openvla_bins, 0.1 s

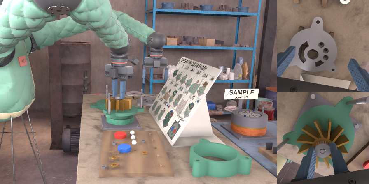R -80 12 1164, -3 97 22, 82 16 -56, 27. L 85 -56 1484, -4 97 22, 99 1 13, 102. Camera 389, 3 -98 -22

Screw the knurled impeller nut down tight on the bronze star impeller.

128 128 128 127 165 136 52 128 128 128 128 128 128 236
